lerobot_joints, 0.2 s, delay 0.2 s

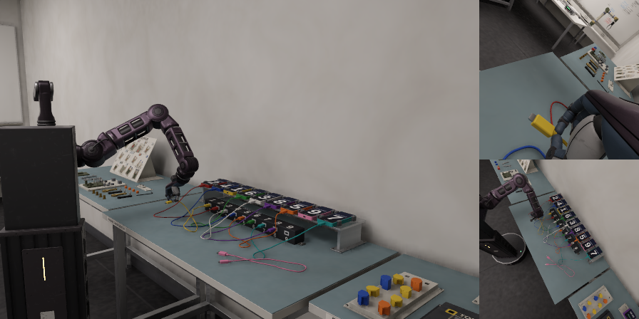R joints 152 54 81 107 58 77 -2, 70 -476 91, 0 0 -100, 83 56 0, 0, tips 15 30 90, 16 42 91, 5 38 53, -8 36 47, -19 35 43. Torso joints 646. Base. Camera -1629 -330 569, 95 -25 -17, -25 -97 1
{"j1.pos": 152.5, "j2.pos": 53.8, "j3.pos": 81.4, "j4.pos": 107.0, "j5.pos": 58.2, "j6.pos": 76.9, "j7.pos": -2.5, "grip.pos": 0, "thumb_x.pos": 14.7, "thumb_y.pos": 29.8, "thumb_z.pos": 90.0, "index_x.pos": 16.3, "index_y.pos": 42.2, "index_z.pos": 91.3, "middle_x.pos": 5.4, "middle_y.pos": 37.6, "middle_z.pos": 53.1, "ring_x.pos": -8.2, "ring_y.pos": 35.8, "ring_z.pos": 46.8, "little_x.pos": -18.5, "little_y.pos": 35.2, "little_z.pos": 42.6, "t1.pos": 646.2, "forward.pos": 0.0, "left.pos": 0.0, "turn_left.pos": 0.0}

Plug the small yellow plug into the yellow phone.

{"j1.pos": 152.8, "j2.pos": 53.7, "j3.pos": 88.6, "j4.pos": 95.2, "j5.pos": 39.4, "j6.pos": 78.0, "j7.pos": -6.7, "grip.pos": 0, "thumb_x.pos": 16.3, "thumb_y.pos": 44.4, "thumb_z.pos": 81.6, "index_x.pos": 19.1, "index_y.pos": 28.3, "index_z.pos": 80.8, "middle_x.pos": 5.5, "middle_y.pos": 37.6, "middle_z.pos": 53.0, "ring_x.pos": -8.2, "ring_y.pos": 36.0, "ring_z.pos": 46.5, "little_x.pos": -18.3, "little_y.pos": 35.2, "little_z.pos": 42.6, "t1.pos": 645.7, "forward.pos": 0.2, "left.pos": 0.0, "turn_left.pos": 0.0}
